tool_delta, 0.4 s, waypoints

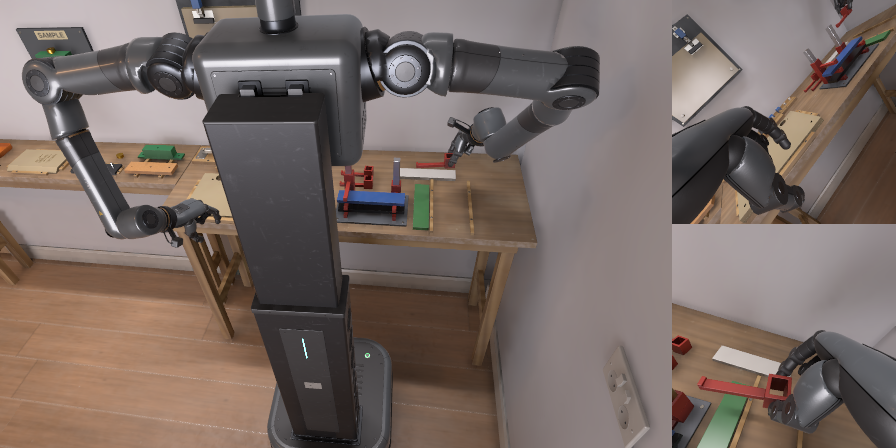R 293 810 1121, -37 93 4, 28 7 96, 13, tips 16 24 123, 25 64 125, 6 44 63, -13 42 57. L -416 829 890, 11 95 29, -51 30 -81, 32, tips 17 -13 123, 26 -79 125, 6 -44 75, -13 -40 67. Base. Camera 1772, -5 68 73, 100 7 0

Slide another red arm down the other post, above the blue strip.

R553485490521496448488t505522494i498479491m500500500r500500500 L500500500t500500500i500500500m500500500r500500499 B500500500
